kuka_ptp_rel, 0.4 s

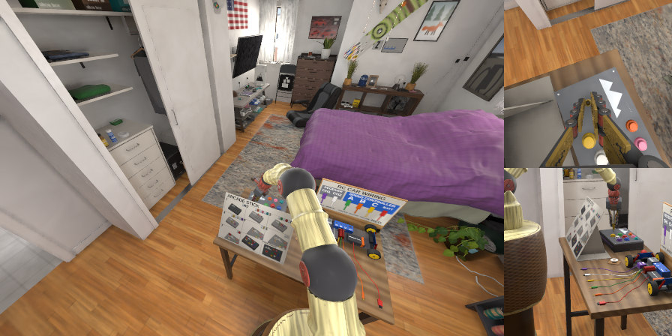R joints -8 46 23 67 27 31 116, 793 171 109, 22 27 -94, 76 -65 0, 13. Torso joints 261. Base. Camera 66 193 1021, 75 0 -66, 0 -100 0

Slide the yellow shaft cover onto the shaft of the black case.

PTP_REL {A1 -0.04, A2 0.63, A3 0.49, A4 -0.27, A5 0.77, A6 -1.12, A7 -0.93}
GRIP(9.8)
